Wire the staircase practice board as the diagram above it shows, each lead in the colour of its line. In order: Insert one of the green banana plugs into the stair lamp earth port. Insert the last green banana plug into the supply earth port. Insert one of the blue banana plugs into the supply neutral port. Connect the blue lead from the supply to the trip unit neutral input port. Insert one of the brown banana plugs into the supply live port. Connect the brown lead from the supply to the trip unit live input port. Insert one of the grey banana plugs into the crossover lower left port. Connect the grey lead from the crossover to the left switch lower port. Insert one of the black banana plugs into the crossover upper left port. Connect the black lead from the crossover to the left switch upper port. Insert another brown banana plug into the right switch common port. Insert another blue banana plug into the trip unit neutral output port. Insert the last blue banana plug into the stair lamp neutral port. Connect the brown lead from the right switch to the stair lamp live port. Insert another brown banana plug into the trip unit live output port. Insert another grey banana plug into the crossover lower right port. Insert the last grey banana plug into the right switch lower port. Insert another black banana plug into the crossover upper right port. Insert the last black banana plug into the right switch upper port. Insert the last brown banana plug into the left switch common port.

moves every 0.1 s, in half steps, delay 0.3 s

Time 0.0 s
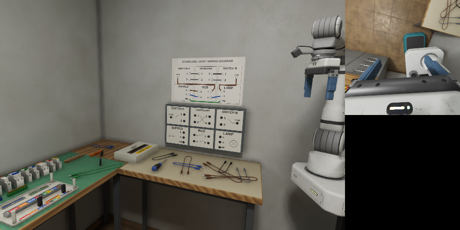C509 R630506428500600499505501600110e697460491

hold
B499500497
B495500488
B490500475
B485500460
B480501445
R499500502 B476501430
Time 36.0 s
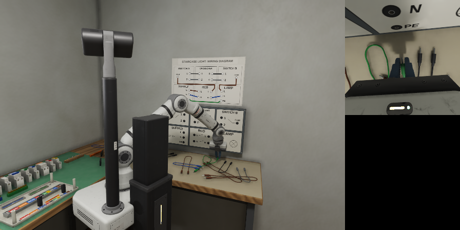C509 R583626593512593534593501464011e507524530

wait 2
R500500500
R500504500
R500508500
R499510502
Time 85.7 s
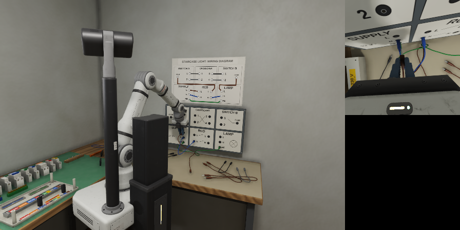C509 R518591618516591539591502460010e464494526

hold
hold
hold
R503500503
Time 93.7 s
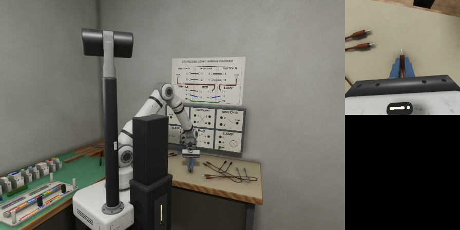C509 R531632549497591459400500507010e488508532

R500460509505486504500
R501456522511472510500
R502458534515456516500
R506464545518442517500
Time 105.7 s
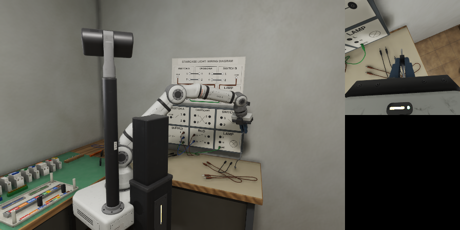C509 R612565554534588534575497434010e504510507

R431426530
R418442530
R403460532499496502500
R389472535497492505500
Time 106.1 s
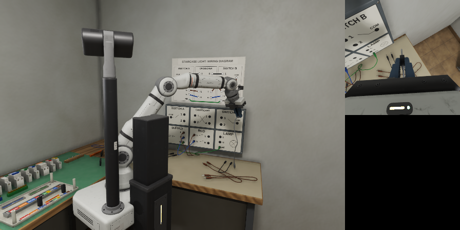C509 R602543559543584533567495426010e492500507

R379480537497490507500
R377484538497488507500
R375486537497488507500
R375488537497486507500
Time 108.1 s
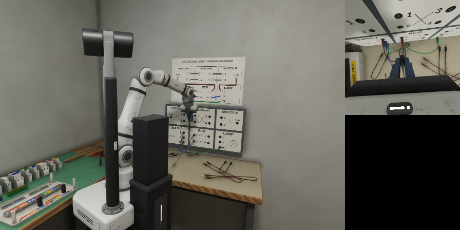C509 R534563605516591539592500462010e461489513

R509506519
R505504509
R503500503
hold
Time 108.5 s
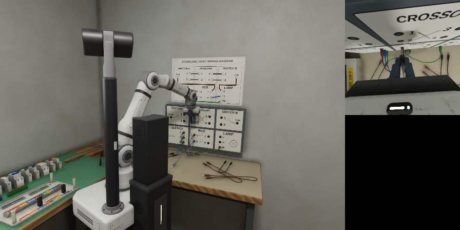C509 R538568614515591540593500464010e469494522

hold
hold
hold
hold
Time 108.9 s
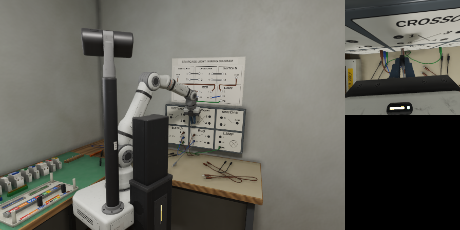C509 R539568615515590540593500464010e470495523

R500500504
R502500510
R504502515
R505502518503500499500
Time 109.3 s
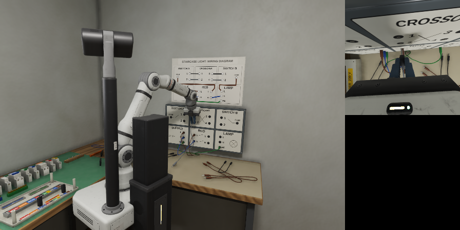C509 R539568615515590540593500464010e470495523

R505500518
R506498516
R508500517
R508500521
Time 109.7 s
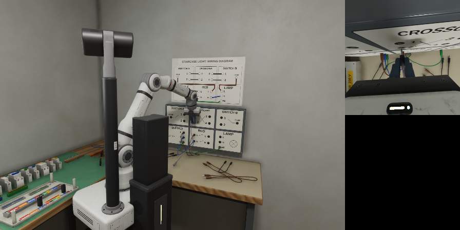C509 R540569618516590541593500464010e471496525

R508500521
R510500522
R511500525
R509502524
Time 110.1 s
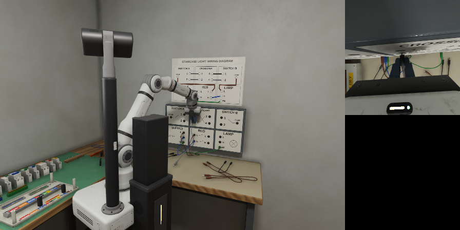C509 R541568621515590540593500464010e472497527

hold
R508500521
hold
hold
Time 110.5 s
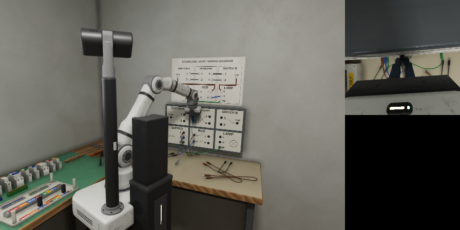C509 R541568622515591539593500464010e474499529

hold
R503500508
R500502500503500497512
R499500497
R499500497503500499500
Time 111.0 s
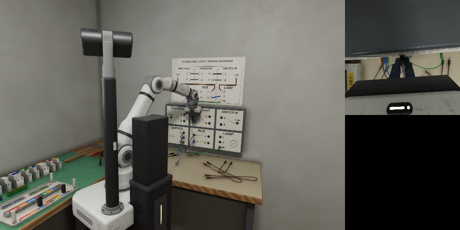C509 R541568622515591539593500464010e474499530

hold
R500498500500500500509
R498492495500500500500
R495482487
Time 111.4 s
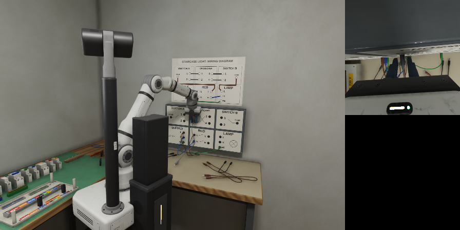C509 R541568621516590540593500464022e473498528

R487468465495500502500
R478458443487500505500
R464452415476500509500
R456450396470500513500
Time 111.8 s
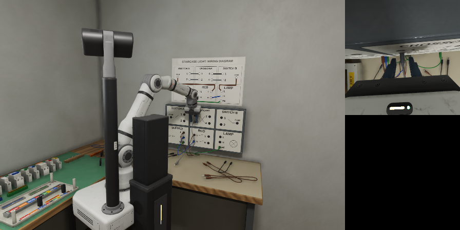C509 R540566619515591540593500464031e472497527

R457452394467500513500
R461460403470500513500
R474474428478500510500
R483484457486500507500
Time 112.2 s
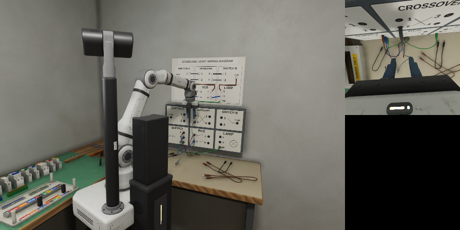C509 R533555600509597523593500464031e466492519

R491494481492500503500
hold
R498500499
hold
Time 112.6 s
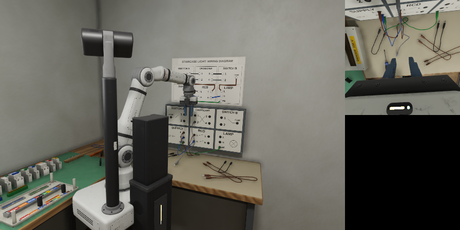C509 R528550587503600509593500464031e462489513

hold
R496508498496492498500
R493518497495482496500
R485536495493466492500
R477550492489450490500
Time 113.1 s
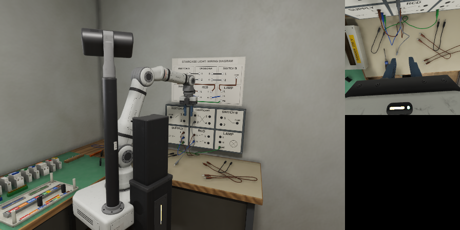C509 R527550586503600508594500465031e462489513

R473564492485436491500
R469574490480428491500
R468576488478426490500
R468576488477426492500
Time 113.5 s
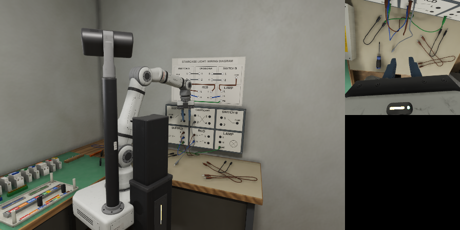C509 R523559585508600503600492494031e460488513

R467576489476426495500
R467576489475428497500
R468574488472428498500
R468574488471428500500
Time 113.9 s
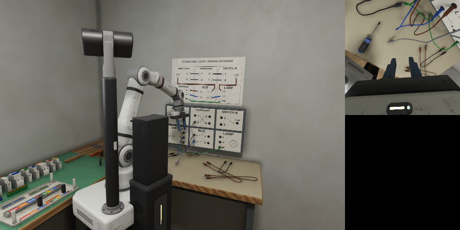C509 R517577582516598493586490550031e457488514

R469576490471428502500
R469576490470428504500
R467574489466430506500
R467574489466434506500
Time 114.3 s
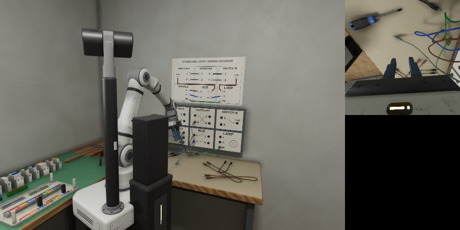C509 R510593580524596483546504589031e456490519

R476572491468440507500
R485566489472448509500
R500556491480464506500
R510544492489478504500
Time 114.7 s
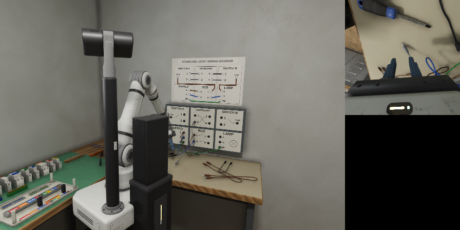C509 R503610578532591474496529596031e457493528

R513530495495490502500
R512516497
R507506499
R503502499
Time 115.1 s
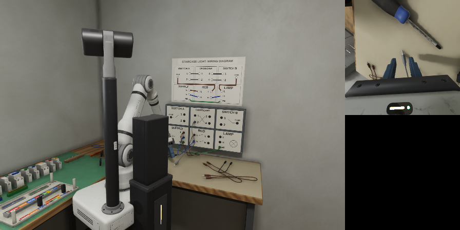C509 R503622576535589470472541587031e459498537

R500500500
hold
hold
R503504499497496501500
R506510501494494504500
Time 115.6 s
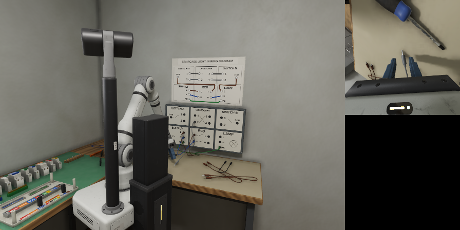C509 R505623575535588469472541587031e460499539

R513518500489492504500
R518522499489490504500
R519522498492494503500
R519520498
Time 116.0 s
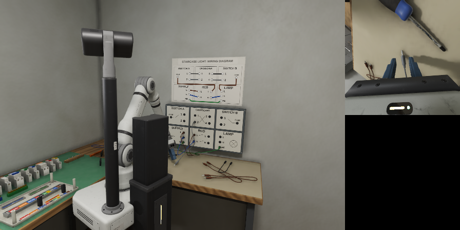C509 R506625575535588467468544584031e461500540

R514516498
R507510499
R503504499
hold
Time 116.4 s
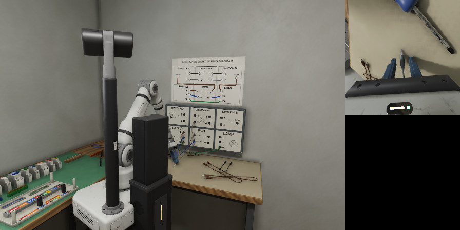C509 R510630575535587464465547581031e465504544

R503502499500498500469
hold
hold
hold
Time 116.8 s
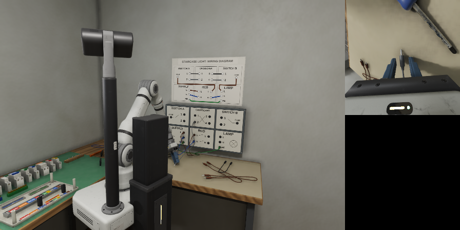C509 R510630575535587465465547581031e466505544

hold
hold
hold
hold
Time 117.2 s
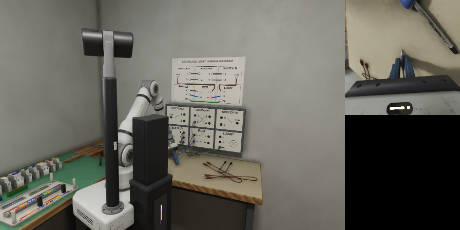C509 R510630575535587465464547581011e466505544

R497492501
R497482501500502500500
R496466505505508498500
R495454511511514496500
R497444521521528492500
R501438531534544489500
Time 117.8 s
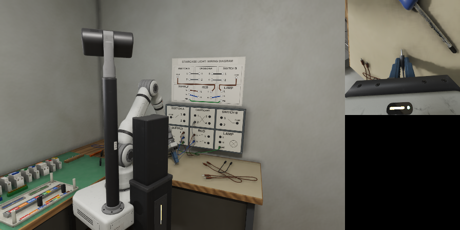C509 R510629575535587465465547581010e465504544

R506438540543558487500
R508438545547566489500
R509438546550570492500
R509438546549572494500
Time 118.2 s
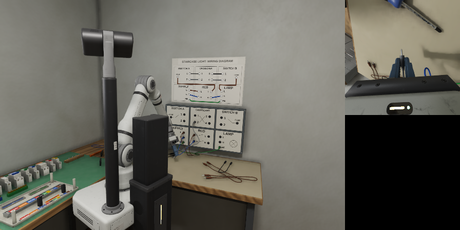C509 R509617579533590472485534593010e462498536

R509440546548574500500
R510440549547574504500
R511438547546574506500
R509436546546574510500
